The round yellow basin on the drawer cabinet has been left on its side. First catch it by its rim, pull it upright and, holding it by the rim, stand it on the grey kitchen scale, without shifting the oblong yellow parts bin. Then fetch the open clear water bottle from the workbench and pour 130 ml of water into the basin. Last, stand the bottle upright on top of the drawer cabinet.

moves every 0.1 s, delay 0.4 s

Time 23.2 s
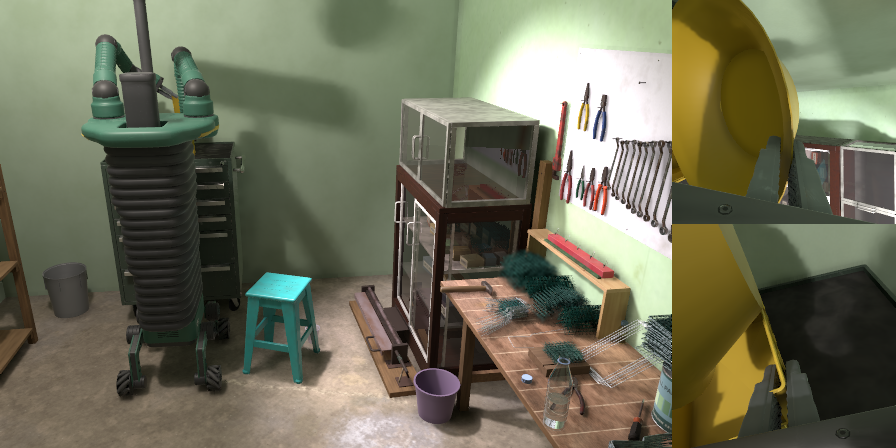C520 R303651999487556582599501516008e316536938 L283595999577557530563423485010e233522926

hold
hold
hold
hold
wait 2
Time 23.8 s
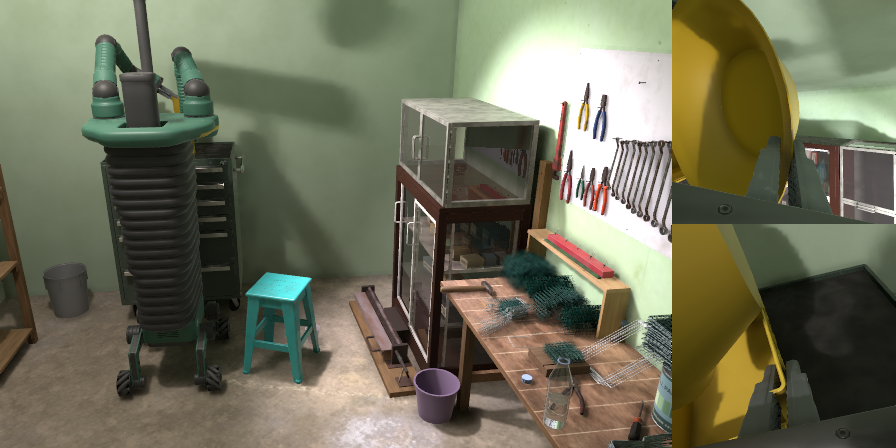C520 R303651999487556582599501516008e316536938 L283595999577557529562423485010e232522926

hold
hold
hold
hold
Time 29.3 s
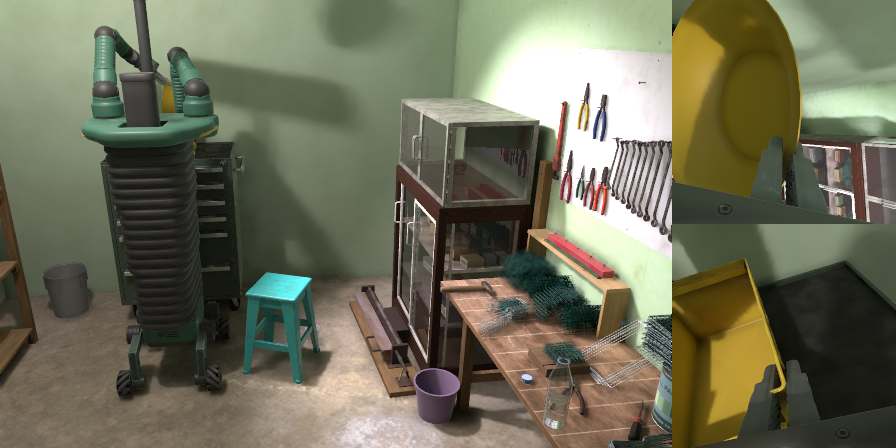C520 R304652999496557582600502503008e312536936 L275579999566569530575437481006e237512916

R501496495 L484522487500503517500
R501492489 L484525487501504517500
R501487481 L483528487501504518500
R503483475500500500504 L482529487501503518500
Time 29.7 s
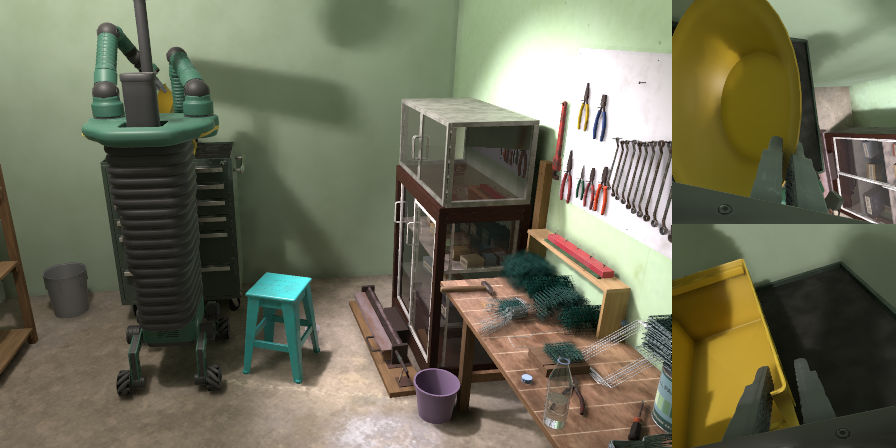C520 R304652999498557582600500502026e311536936 L269588999547584528588458476006e242508913

R508483472498501500500 L481531486501503518500e518502502
R515485472495502500512 L481533486501503518500
R529492474490503501500 L480535487500503518500
R541498477486504501514 L480536487500503518500
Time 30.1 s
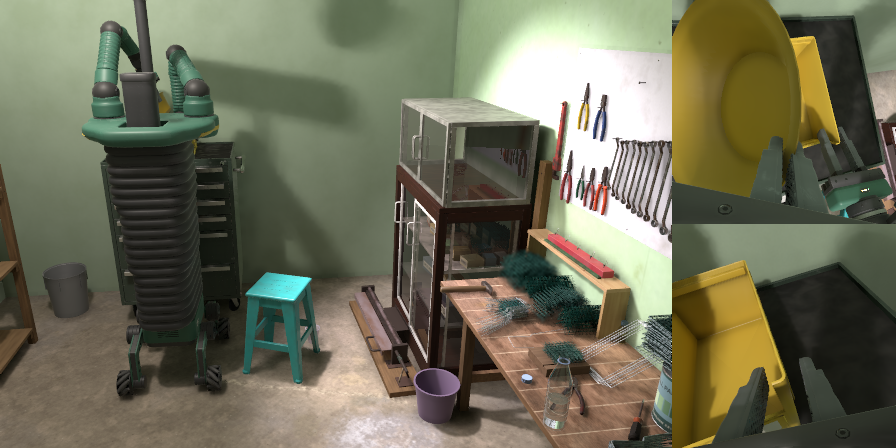C520 R304649999498557582600501502033e311533933 L262600999525593526594483471006e247507911

R548501478483505501500 L481537488501503518500
R547500478483505501500 L483533489501502517500
R531499485490503501500 L490519492500501510500
R511499494496501500500 L497505496e500504505
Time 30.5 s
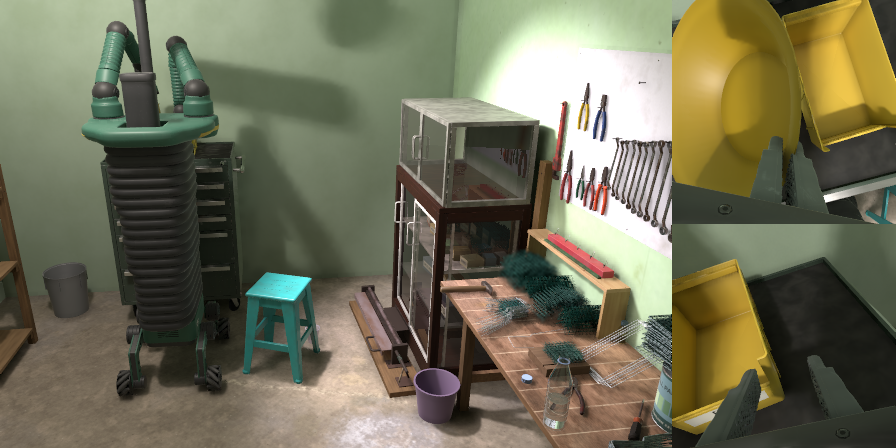C520 R311643992500564577600501499049e316522928 L252615997501596527594509467006e254508912

R507499496497501500513 L496504497500501503500e496502505
R522499488491503500500 L489515494501501508500e512510508
R533499482487504501500 L486522492501502511500e522516510
R524499487 L494513495501502508500e511511507
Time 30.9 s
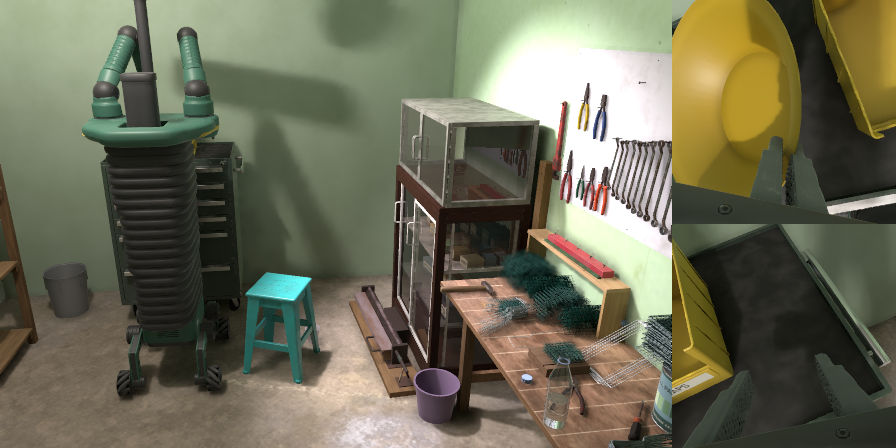C520 R328643984503578563600502493063e328513925 L246628994481594528589529464006e263512916

R510499495497501500500 L500502497e495503505
Le488499503
R507498495497501500513 L495504498500500503500e496504505
R526499485490503501500 L490516495500501508500e514514509
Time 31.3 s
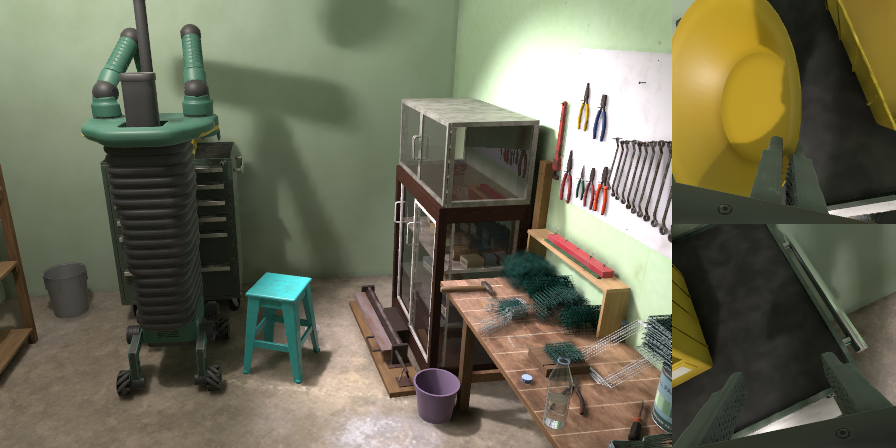C520 R336644980504585553599501490076e335510923 L242635992472592528585537462006e267515918

R534499482488503501500 L491518494501502510500e518517510
R522499489493502500500 L497508496e504509507
R507499496 Le490502505
R500498499500500500514 L499499498e484500505
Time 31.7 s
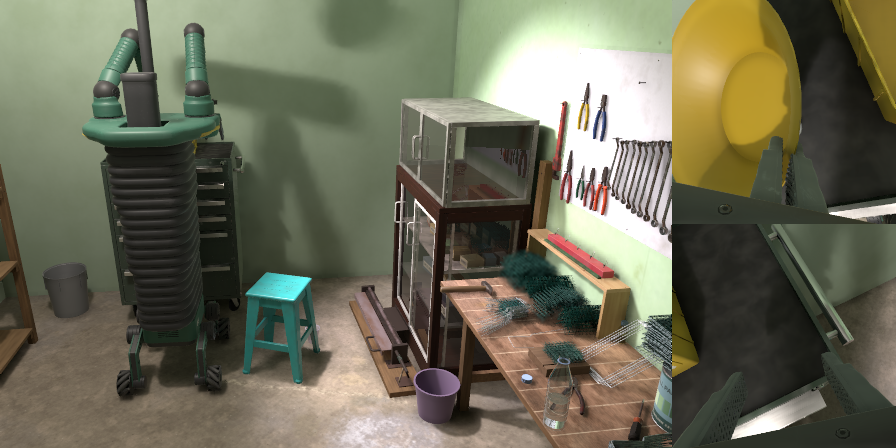C520 R340644978505587549599501488076e337509922 L241637991468590529583541461006e265516920

R512498492495501500500 L494507497500500504500e499508507
R531498483488503501500 L490517496500502510500e520520510
R531498484489503501500 L493515496501502509500e520518508
R516499492 Le503508505
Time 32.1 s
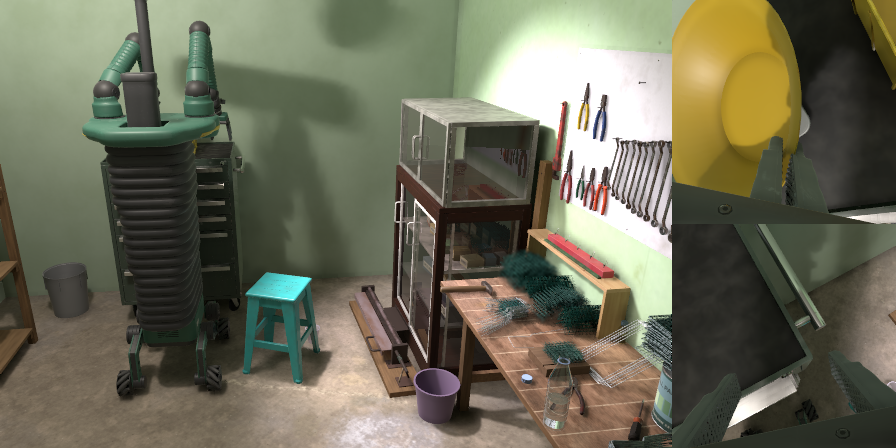C520 R350644974505592539599501485089e343507920 L239642990461587530578549460006e267519922

R504499496498501500507 Le491501504
R507498494496501500500 L496502497500500503500
R514498490494502500500 L493508497501501505500
R513498492495502500500 L495507498501501505500
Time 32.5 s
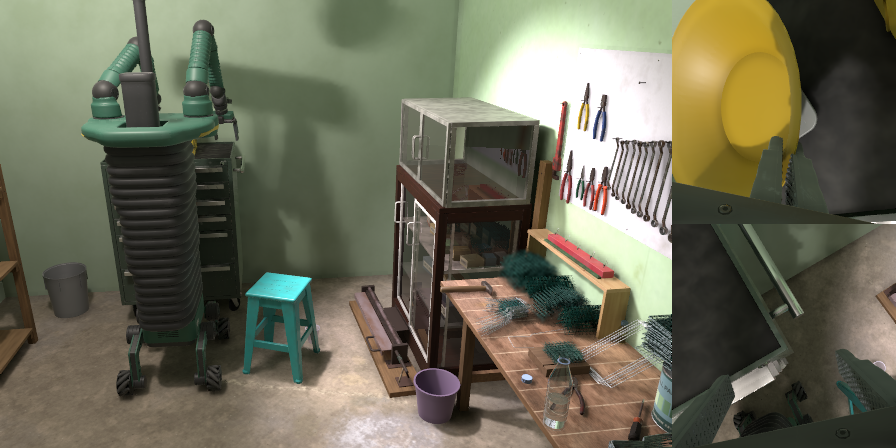C520 R358643969505596528598500482103e350506919 L236647989454583530572555459006e270525925

hold
R501499498
L500498498
hold
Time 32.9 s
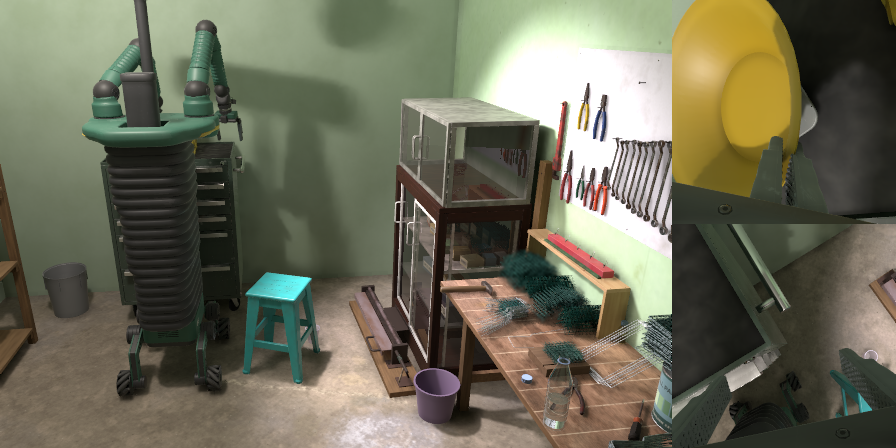C520 R363643967505597522598499480110e352506919 L235649989450581531570559459006e271527927

hold
R498498499 L498498499
R497498499 L497498499
hold
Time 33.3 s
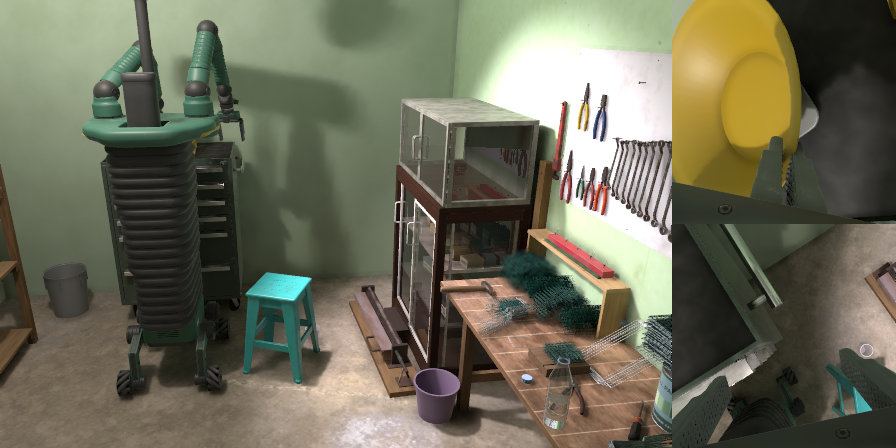C520 R365644966505598520598499479110e353506919 L235650989449580531568560459006e272528927

hold
hold
hold
L500499499
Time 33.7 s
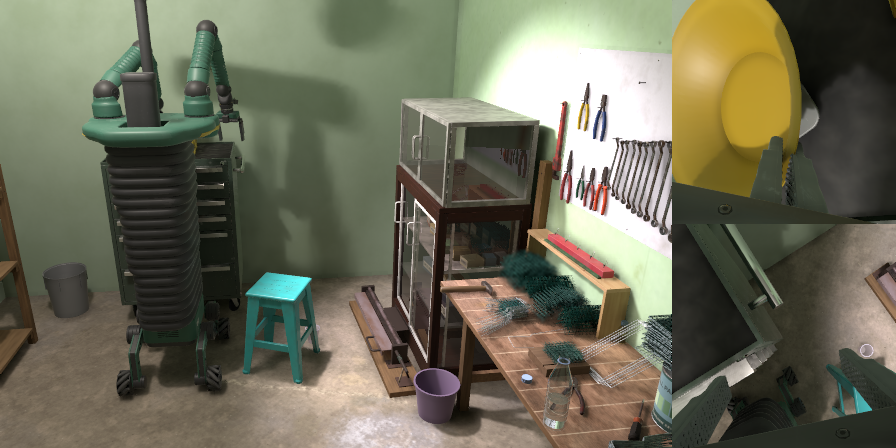C520 R365644966505598520598499480110e352506919 L235650989449580531568560459006e272528927

L499501499
L499502498
L499503498
L499503499
L499503499
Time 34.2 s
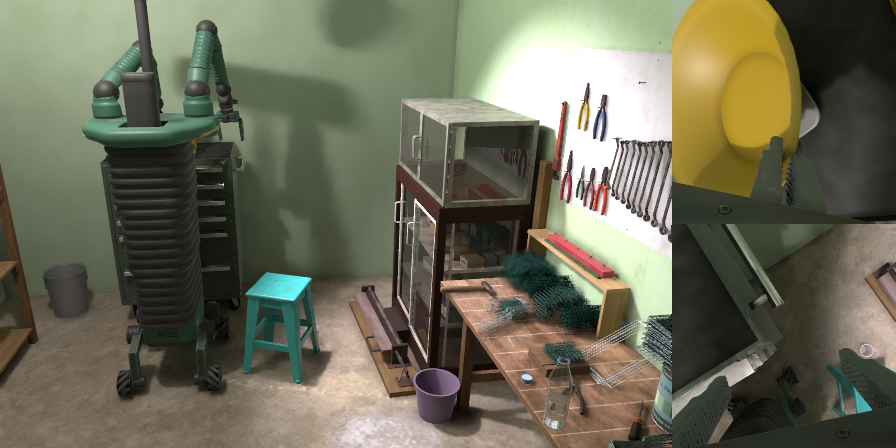C520 R364643966505598520598499479110e352506919 L235650989449580531568560459006e272528927

L499503499
L500504498
L500504498
L499498499500500500500
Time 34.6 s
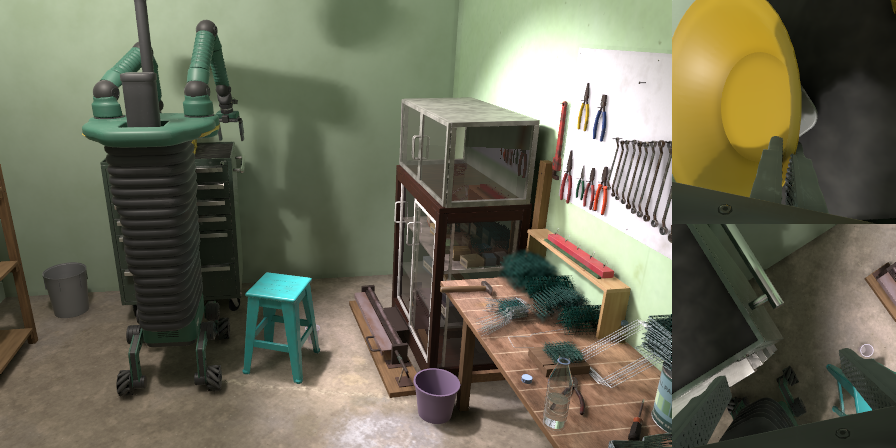C520 R364643966505598520598499479110e352506919 L235652989449580531568560459006e273530928

L499497499499500499500
hold
hold
hold
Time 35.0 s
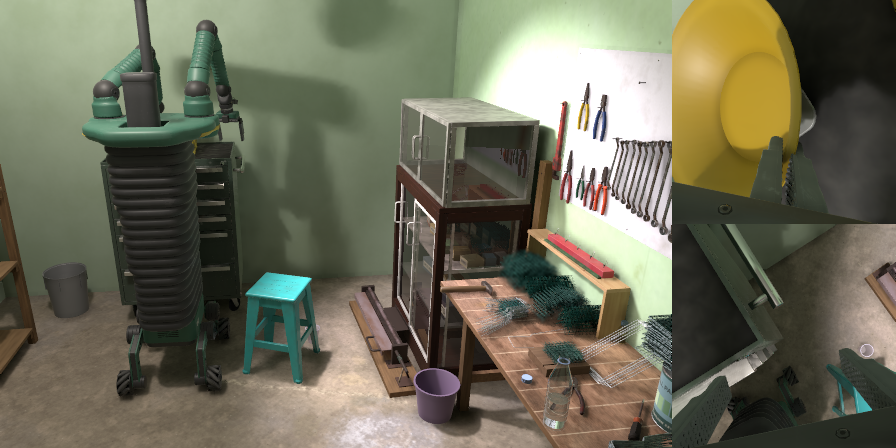C520 R364643966505598520598499479110e352506919 L235654989447579532567562459006e275532928

hold
L499499498500500499510
L499499498499500499500
L499499498499500499500
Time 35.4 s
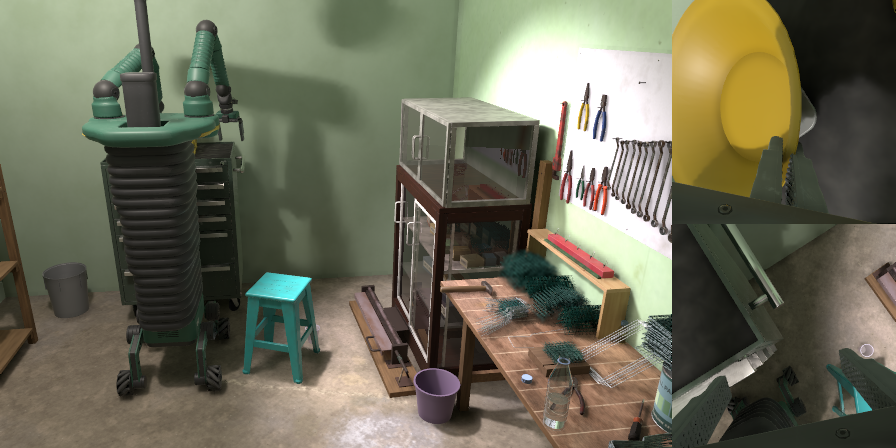C520 R364644966505598520598499479110e352506919 L235653989448579532568561459006e274531928

hold
hold
L499498499500500500492
hold
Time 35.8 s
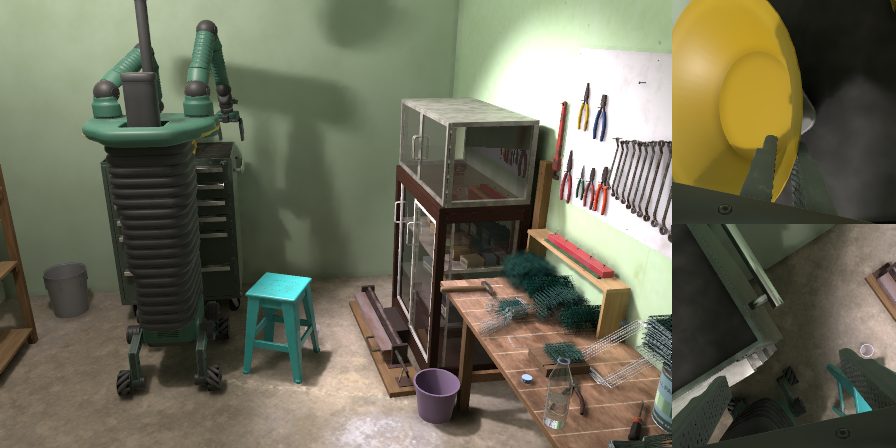C520 R364644966505598520598499479110e352506919 L235653989448580531568560458016e273531928

hold
L499499499501500500512
hold
hold
hold
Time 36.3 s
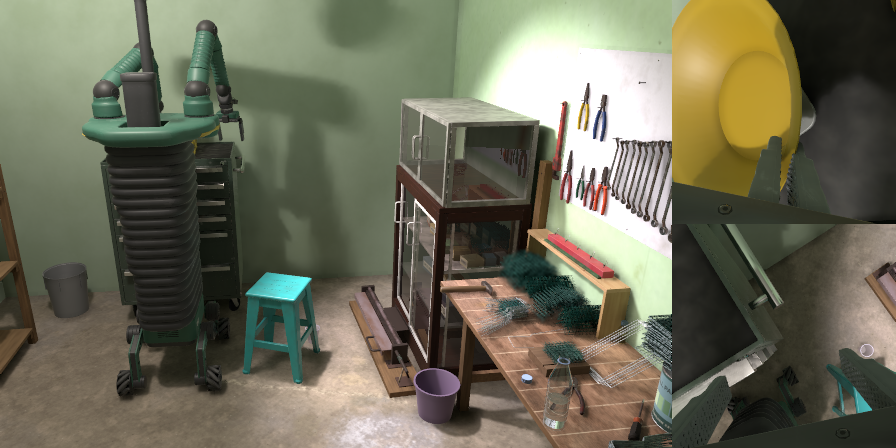C520 R364643966505598520598499479110e352506919 L235653989448580531568560458007e273530928

L499499498500500500514
hold
L500498498
L505489495e493491497
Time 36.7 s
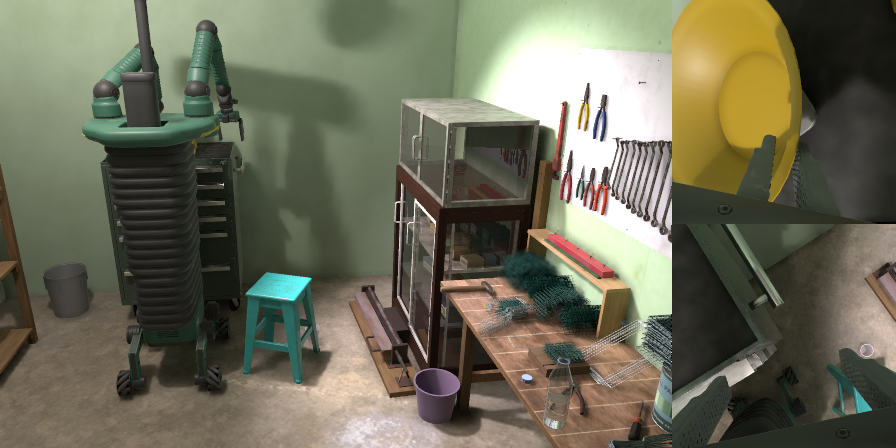C520 R364643966505598520598499479110e352506919 L235653989448580532568560459019e274531928

L512479492e492482491
L515473490e495479486
L515471488e495479485
L512467490e494477483
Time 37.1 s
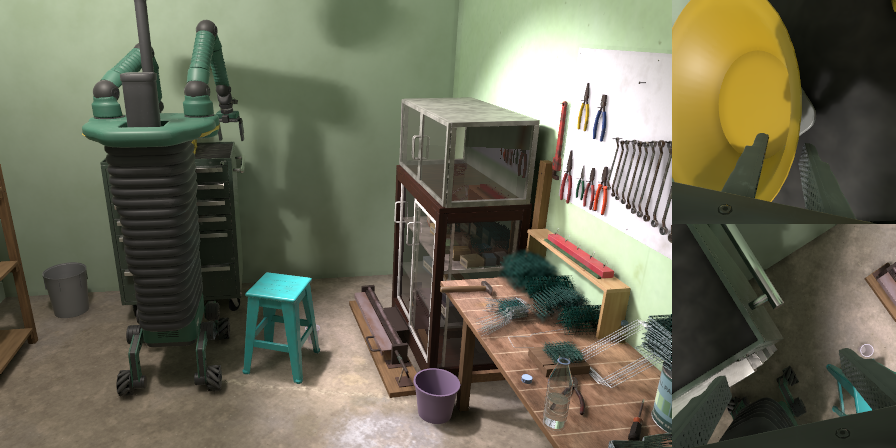C520 R364644966505598520598499479110e352506919 L235653988448580531568560459033e274531928

L508463493e492477481
L506463494499499499500e489478481
L504465495499499498507
L506468492498498497500
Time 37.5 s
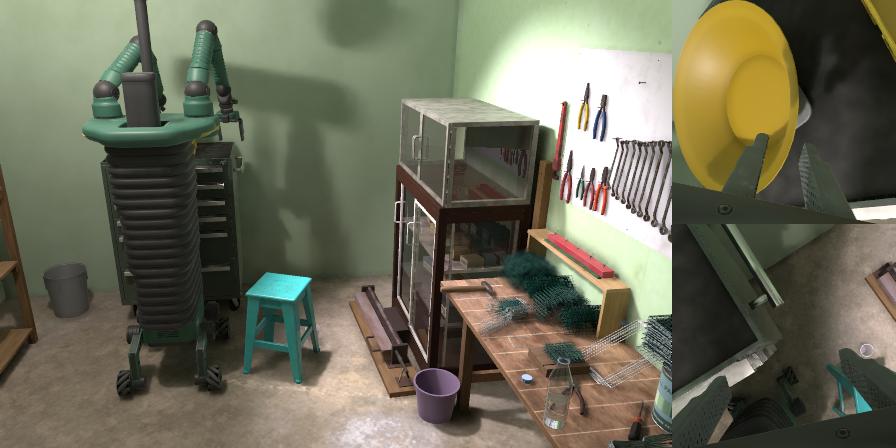C520 R364643966505598520598499479110e352506919 L241643985449580532568560459033e271522922

L509471488498496495518
L513473484497494491500
L516475480496492488514
L518478477495491487500
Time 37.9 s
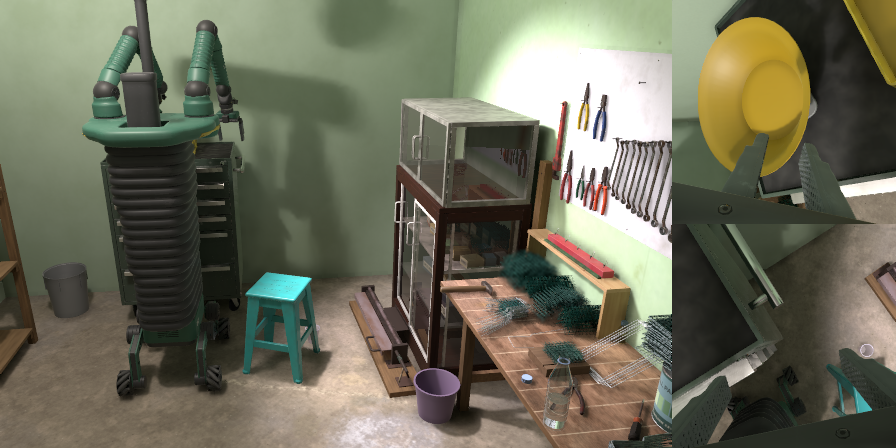C520 R364644966505598520598499479110e352506919 L245628982450581531569559459034e267511914

L520480476494490486513
L520482476494490485500
L519483477494490485512
L519484478494491486500
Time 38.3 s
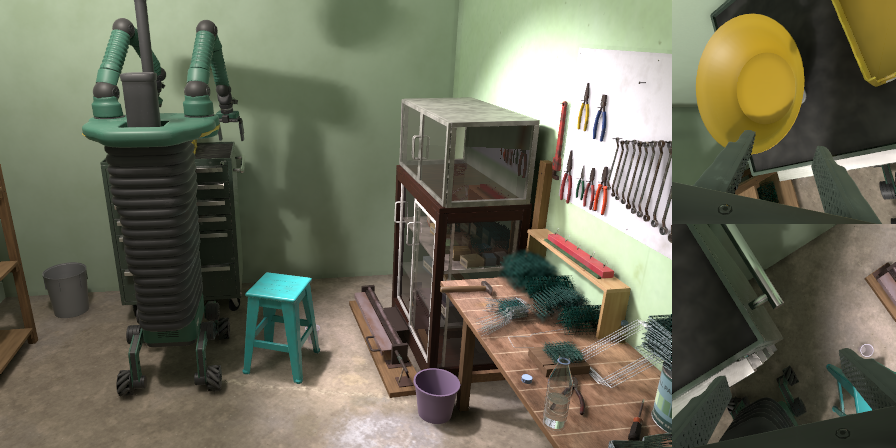C520 R364644966505598520598499479110e352506919 L251616976458587524579548462066e260504905

L520483478495491486513
L519483478495491486500
L519483478495491487506
L515486482495492489500
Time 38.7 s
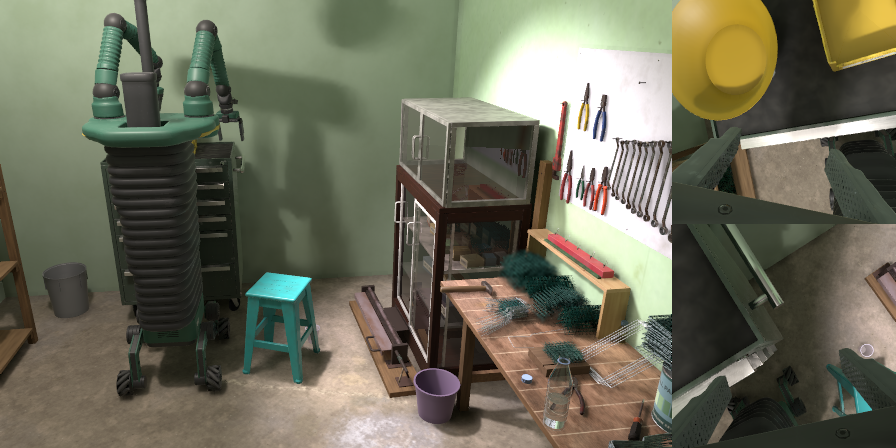C520 R364644966505598520598499479110e352506919 L259608966475596512592528471091e255499897

L511490487496494492500
L506494493498497495500
hold
hold
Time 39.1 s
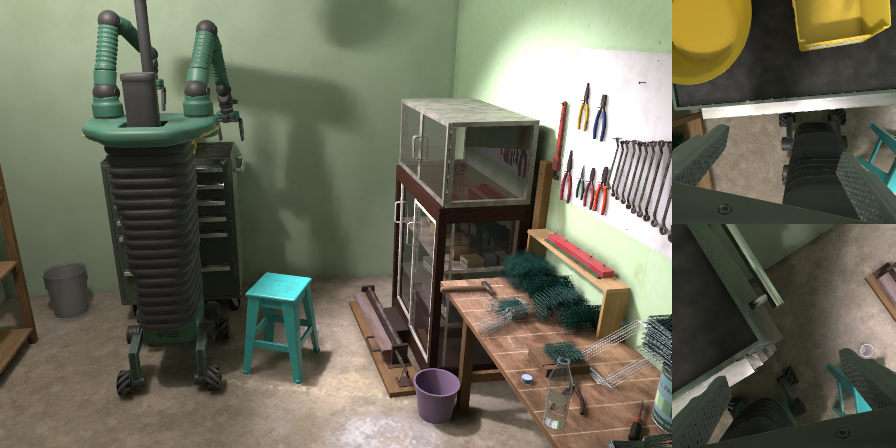C520 R364643966505598520598499479110e352506919 L268601957493600503598507482110e252496889

hold
B499500500
B495500499
B489500498
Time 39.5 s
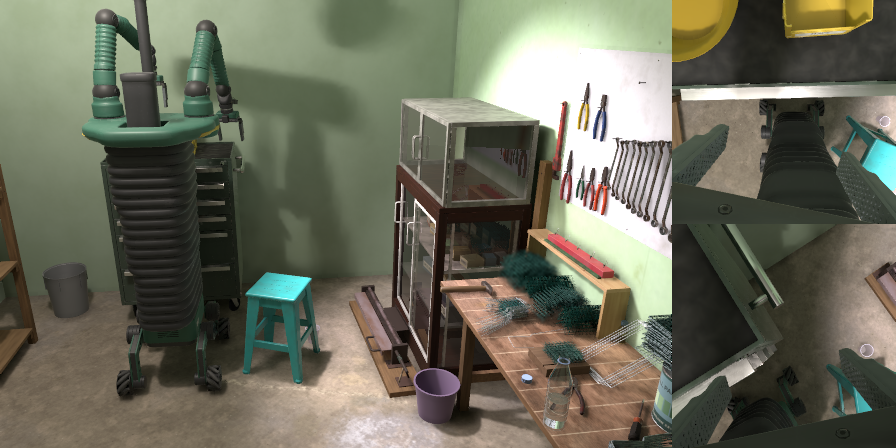C520 R364643966505598520598499479110e352506919 L272599954501600499599499488110e251495887

B483501496
B477501495
B470501494
B465502493
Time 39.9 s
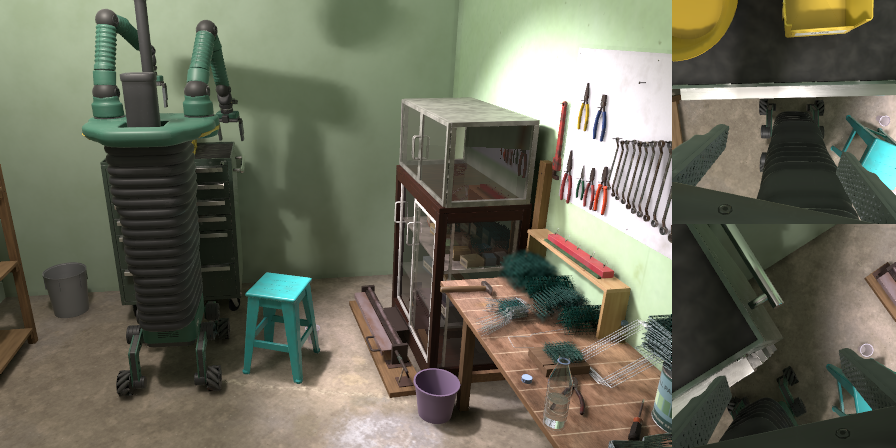C520 R364644966506598520598499479110e352506918 L272599954501600499599499487110e251495886

B460502491
B455502490
B450502490
B446503489
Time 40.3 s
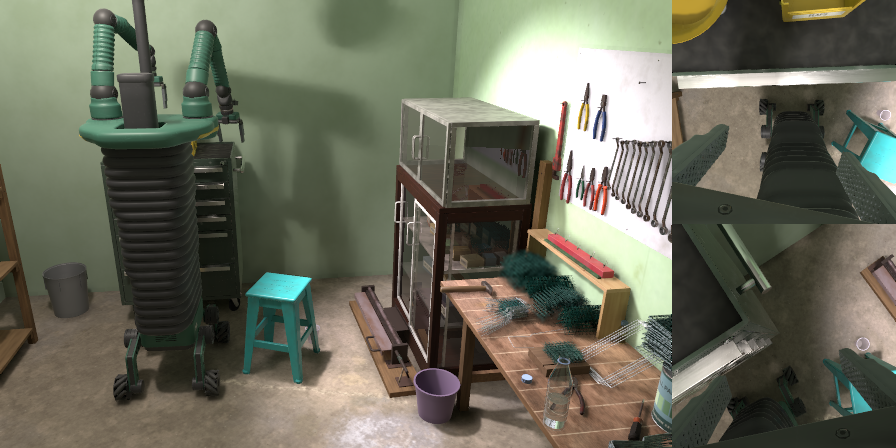C520 R367644954506598519598499478110e354506907 L274599944501600499599499486110e252495876

B443503488
B439503487
B436503486
B434504486
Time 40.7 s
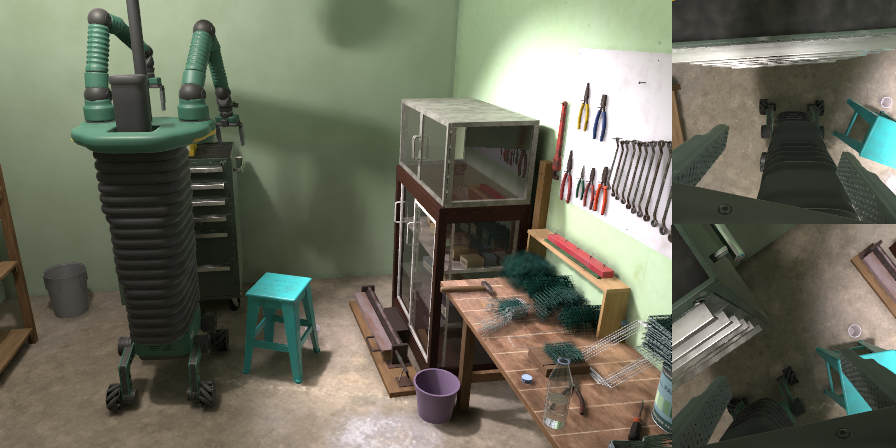C520 R370644932506598519597499475110e356506885 L277599925501600499599499483110e254495858

B432504486
B430503485
B430503485
B430504485
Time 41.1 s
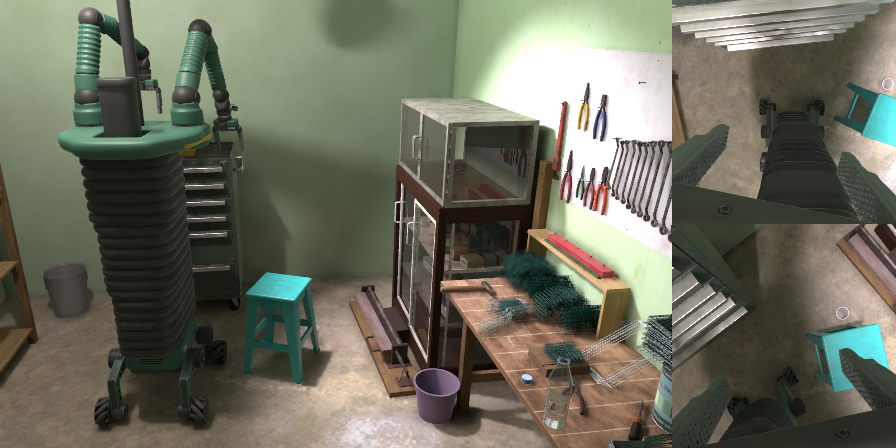C520 R374644902507598519596499471110e358506856 L281599898501600499598499479110e255495832

B429504485
B430503485
B432503485
B433504486
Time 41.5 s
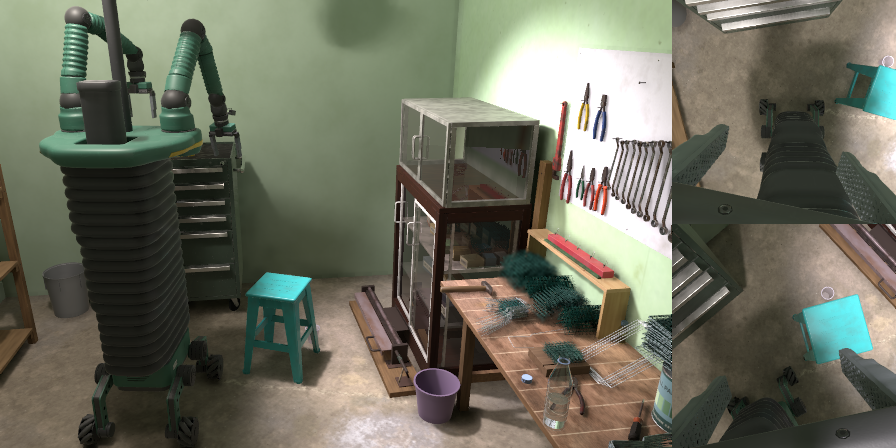C520 R377643867508598519594499467110e359506822 L283599867501600499597499475110e254495803

B435504486
B439503487
B442503488
B445503488
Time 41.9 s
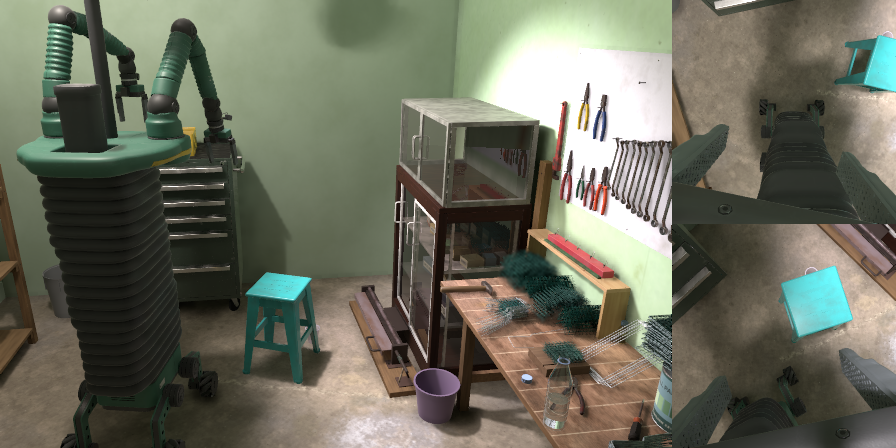C520 R378643832509598519593499462110e358506788 L285599836501600499595499470110e253495774

B450502489
B455502490
B459502491
B464501493
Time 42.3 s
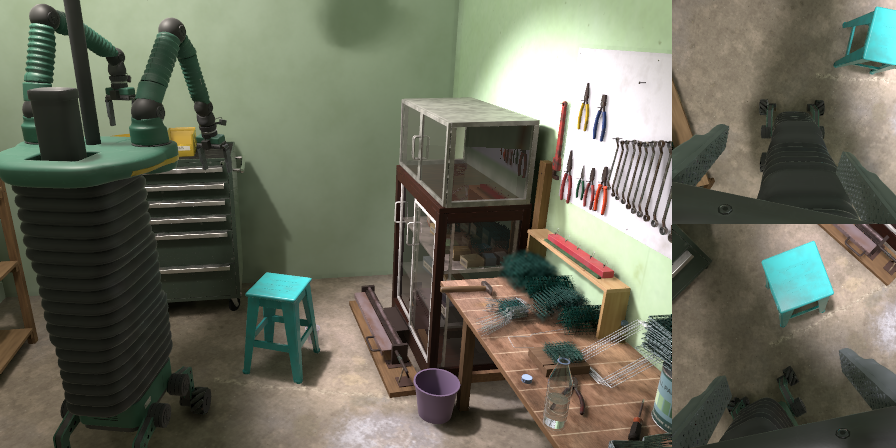C520 R378643800510598518591499459110e356506757 L285599809501600499594499466110e250495748

B470501494
B475501495
B481501496
B488501497
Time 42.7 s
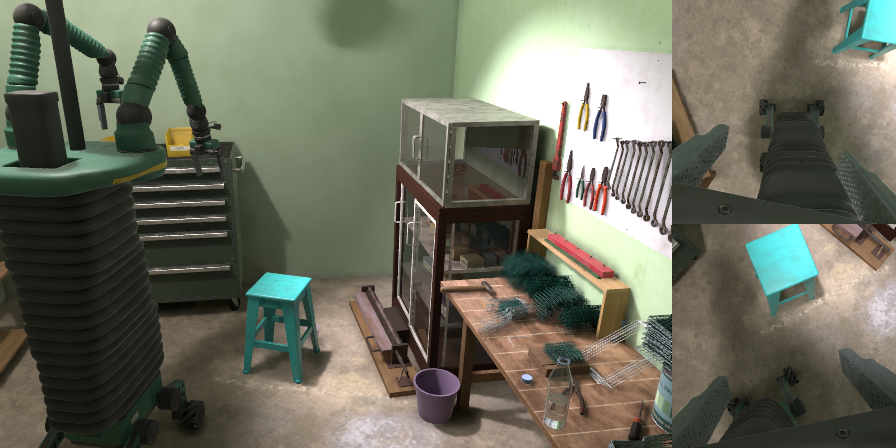C520 R377643777510598518590499456110e354506734 L284599788501600499593499463110e248495729

B494500498
hold
B501496498
B503490495
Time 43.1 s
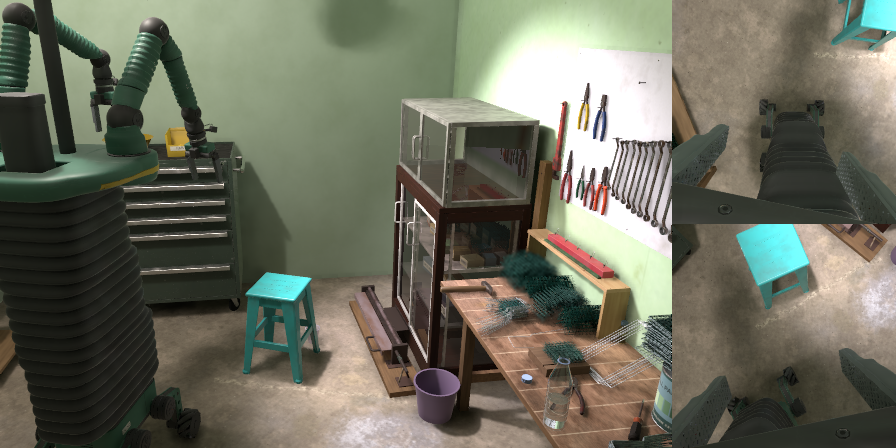C520 R376643764511598518589499454110e352506722 L283599777501600499592499462110e246495718

B503485492
B504481489
B505476486
B506471484
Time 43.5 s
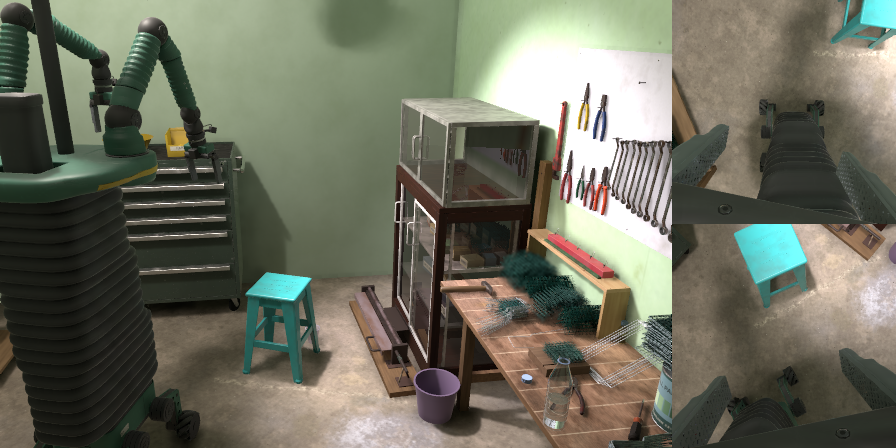C520 R376643762511598518589498454110e353506720 L284599776501600499592499461110e247495717

B506467481
B507463479
B508459477
B509455474
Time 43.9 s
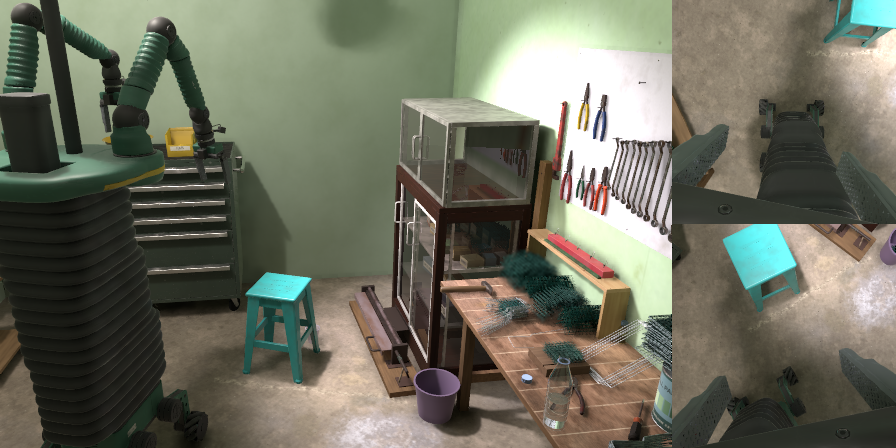C520 R387643759512598517587498451110e363506718 L295599776501600499591498458110e257495718

B510451472
B510447470
B510444468
B511442467
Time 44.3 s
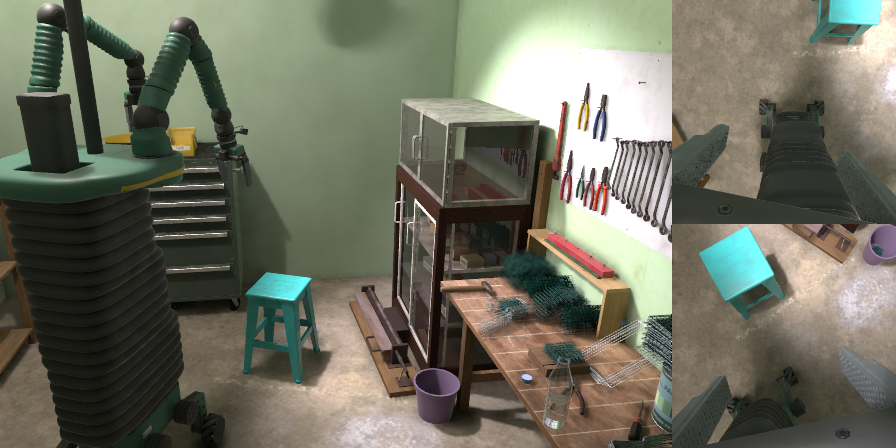C520 R410643752513598516584498445110e382506712 L319599775501600499588498452110e277495719

B512439465
B512436464
B512434463
B512433461
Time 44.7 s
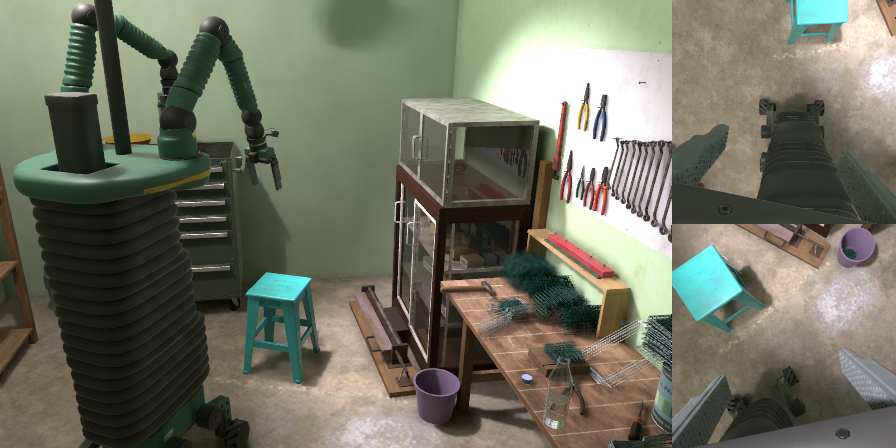C520 R441643740514598515578498438110e410506702 L352599771501600499583498444110e305495719

B512431460
B513430460
B513430460
B513429460
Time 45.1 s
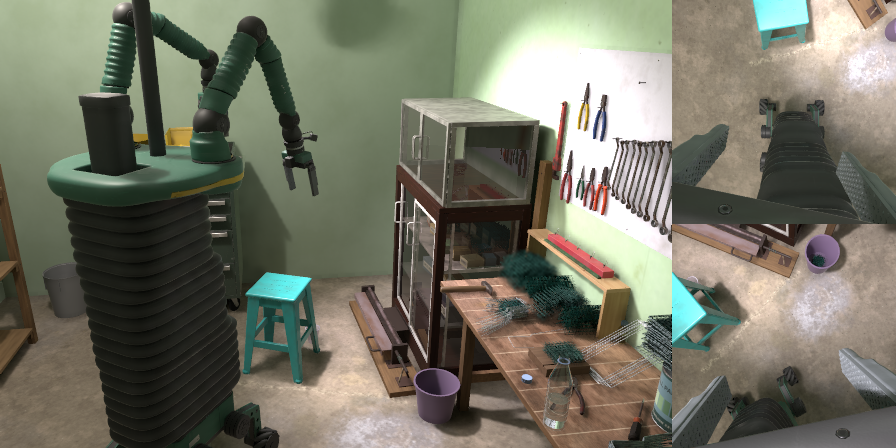C520 R476643721516598513571498429110e441506687 L392599762501600499576498435110e339495716

B513429460
B513429460
B512430460
B512431461
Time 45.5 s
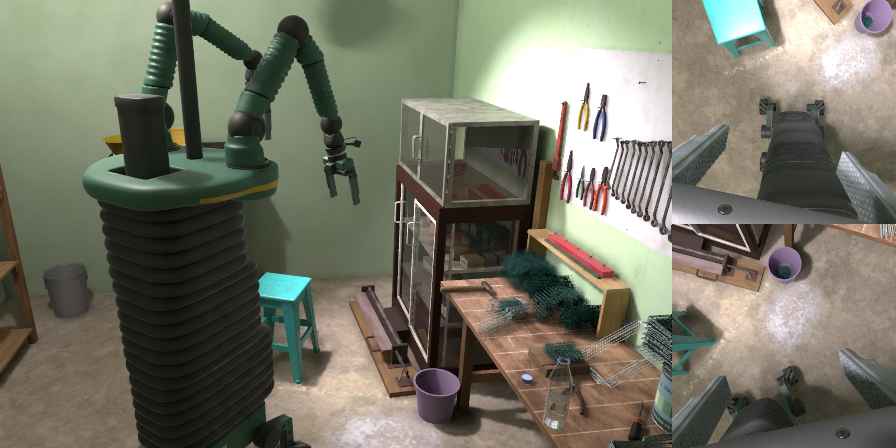C520 R513643695517598511561499421110e473506667 L434599746500600499567499426110e375495708

B512432461
B512434462
B512436463
B512438465
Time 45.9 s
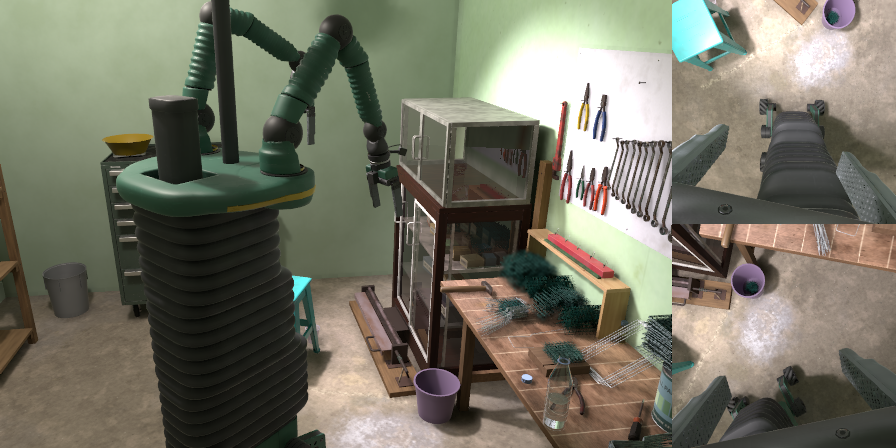C520 R546644665518598509551499414110e503506641 L475599725500600499558499418110e411495695

B511440466
B510443468
B510447470
B510450471
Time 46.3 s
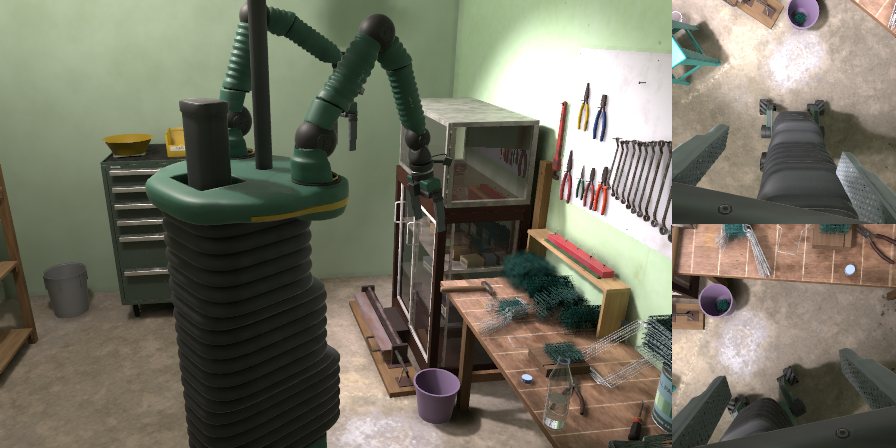C520 R574644632519598507540499408110e528506615 L510599701500600499547499412110e443495678

B509454473
L497499502 B508458476
B507462478
B507466480
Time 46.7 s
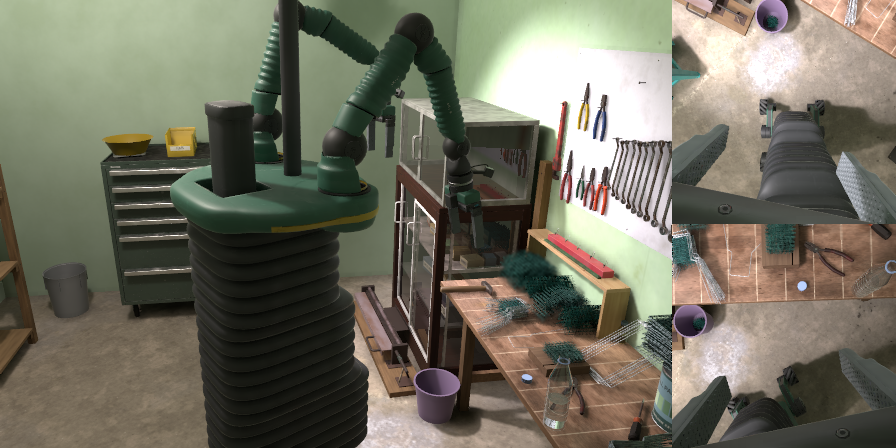C520 R594644602520598505531499405110e547506589 L538599677500600499538499408110e469495661

B506470483
B505474486
B504479488
B504484491
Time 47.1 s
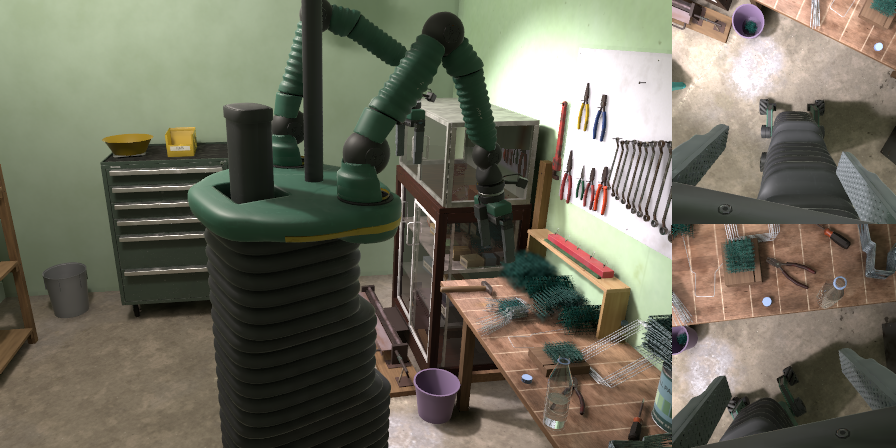C520 R608644578520598504523499403110e559506569 L557599657500600499531499405110e487495647

B503489494
B501494497
hold
hold
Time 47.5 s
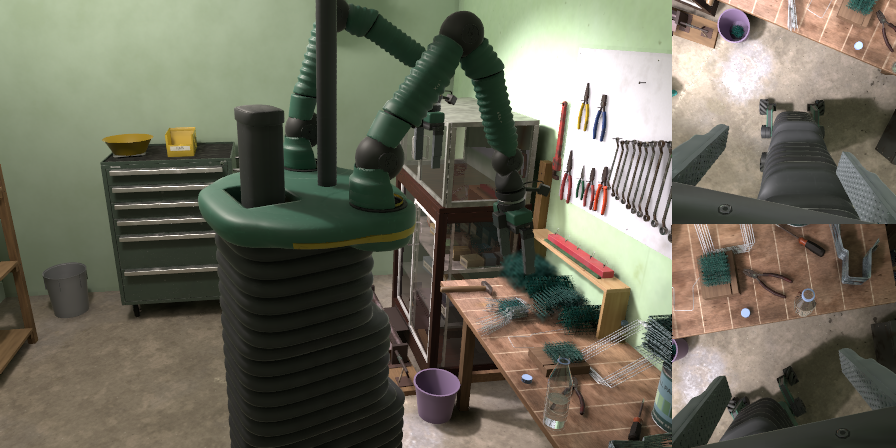C520 R615644563520598503518499402110e566506556 L568599644500600499526499404110e498495637

hold
hold
hold
hold
